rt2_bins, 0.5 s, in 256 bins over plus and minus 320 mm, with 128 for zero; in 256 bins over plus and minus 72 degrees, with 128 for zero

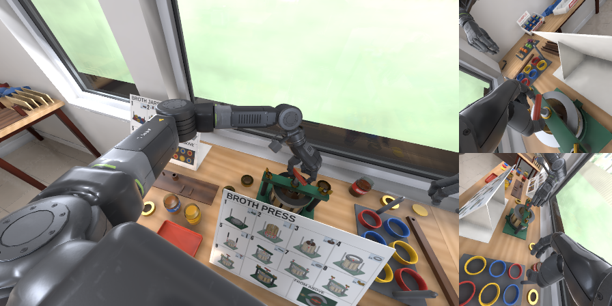R 473 -376 292, 0 0 -100, 21 98 0, 31, tips 15 23 124, 23 69 125, 7 70 125, -10 40 66, -21 39 59. L 454 -34 210, 0 -1 -100, 15 99 -1, 25, tips 13 -19 124, 16 -74 125, 7 -44 75, -10 -40 66, -22 -39 59. Base. Head 27 48. Camera 64 33 686, 59 31 -75, 46 -89 0

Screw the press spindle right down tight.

0 128 128 128 128 128 128 173 128 128 128 128 128 128 128 128 128 128 128 128 128 128 128 128 130 134 129 129 155 158 128 133 128 127 122 128 128 128 128 128 128 128 128 128 128 128 128 128 128 128
